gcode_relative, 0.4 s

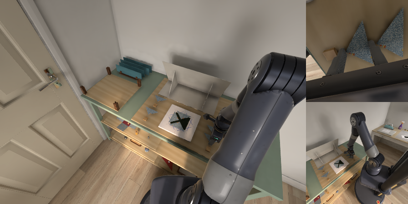R 399 -143 31, -1 0 -100, 91 -41 -1, 49. Base. Head 5 49. Camera 19 160 752, 66 6 -75, 9 -100 0

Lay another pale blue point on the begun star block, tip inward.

G91 G1 X2.1 Y3.5 Z20.6 A0.0 B0.1 C-2.0 S46.3
